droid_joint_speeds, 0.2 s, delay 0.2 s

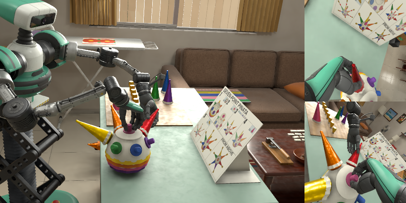R joints 75 38 -51 80 85 -78 -29, 595 -141 187, 0 0 -100, 47 89 0, 14, tips 14 32 124, 21 62 125, 4 61 125, -12 57 121, -28 59 109. L joints 87 34 -84 80 88 -46 125, 647 0 162, 18 -94 -29, -44 -34 83, 25, tips 16 -25 124, 22 -63 125, 4 -67 125, -12 -59 121, -28 -61 109. Torso joints 239. Base. Camera 977 -1318 801, -22 90 -37, 96 27 7

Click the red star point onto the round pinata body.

[0.00, 0.02, -0.01, 0.04, -0.05, 0.03, 0.11, 0.86, 0.001, -0.050, 0.010, -0.001, 0.030, 0.005, -0.003, 0.025, 0.004, 0.000, 0.005, 0.000, 0.000, 0.000, 0.000, -0.09, 0.02, 0.08, -0.07, 0.17, 0.03, -0.15, 0.87, -0.005, 0.085, 0.020, 0.005, -0.050, 0.015, -0.004, -0.030, 0.010, 0.000, -0.002, -0.005, 0.000, -0.005, 0.000, 0.000, 0.000, 0.000, 0.00]
